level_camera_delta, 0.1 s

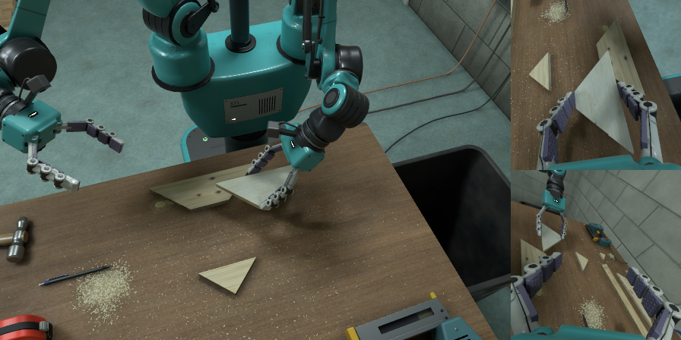R -264 563 400, 86 31 -40, -29 -34 -89, 116. L 11 733 468, -58 79 -17, -28 0 96, 81. Camera 803, 0 82 57, 100 0 0

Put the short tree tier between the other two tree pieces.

R500500500500500500500 L449503458499499501490
